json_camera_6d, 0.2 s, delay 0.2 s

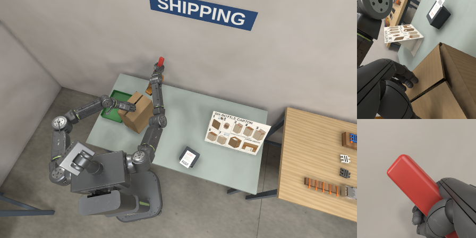R -167 -420 1551, -53 -70 48, 82 -27 50, 0, tips 2 41 94, 16 28 82, 5 30 68, -7 23 66, -16 26 67. L -358 -71 1505, 14 5 99, -96 -24 14, 64, tips 9 0 104, 16 -77 105, 3 -77 105, -11 -77 102, -23 -78 90. Base. Camera 2370, 0 -40 -91
{"right": {"position": [-0.167, -0.420, 1.551], "rotation": [0.225, -0.658, -0.719, 0.820, -0.271, 0.505], "gripper": 0.000, "thumb": [0.002, 0.041, 0.094], "index": [0.016, 0.028, 0.082], "middle": [0.005, 0.030, 0.068], "ring": [-0.007, 0.023, 0.066], "little": [-0.016, 0.026, 0.067]}, "left": {"position": [-0.358, -0.071, 1.505], "rotation": [-0.242, 0.970, -0.018, -0.961, -0.237, 0.144], "gripper": 0.064, "thumb": [0.009, 0.000, 0.104], "index": [0.016, -0.077, 0.105], "middle": [0.003, -0.077, 0.105], "ring": [-0.011, -0.077, 0.102], "little": [-0.023, -0.078, 0.090]}, "base": [0.000, 0.000, 0.000]}

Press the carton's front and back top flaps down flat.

{"right": {"position": [-0.167, -0.420, 1.551], "rotation": [0.225, -0.666, -0.712, 0.820, -0.266, 0.508], "gripper": 0.000, "thumb": [0.011, 0.067, 0.079], "index": [0.016, 0.028, 0.082], "middle": [0.005, 0.027, 0.065], "ring": [-0.007, 0.022, 0.059], "little": [-0.014, 0.023, 0.059]}, "left": {"position": [-0.358, -0.064, 1.520], "rotation": [-0.243, 0.970, -0.021, -0.961, -0.238, 0.143], "gripper": 0.061, "thumb": [0.015, -0.004, 0.105], "index": [0.018, -0.076, 0.105], "middle": [0.003, -0.076, 0.105], "ring": [-0.011, -0.078, 0.102], "little": [-0.023, -0.079, 0.090]}, "base": [0.000, 0.000, 0.000]}
